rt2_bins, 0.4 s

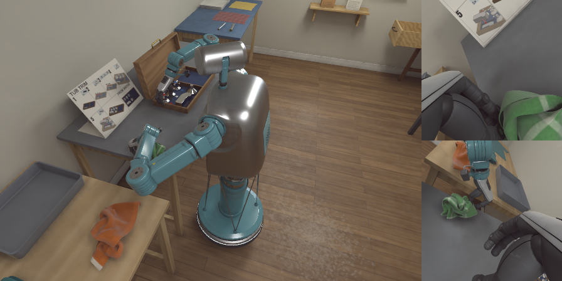R 437 -79 1003, 0 -1 -100, 43 90 0, 40, tips 15 19 124, 24 74 125, 7 74 125. L 481 197 837, 0 0 -100, -100 1 0, 2, tips 14 -32 124, 24 -48 125, 6 -49 124. Base. Camera -146 954 1824, 22 -69 -69, -95 -31 1

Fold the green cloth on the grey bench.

0 128 128 128 128 128 128 148 128 128 128 128 128 128 128 128 128 128 128 130 128 128 128 255 128 125 127 127 130 127 128 130 128 128 128 128
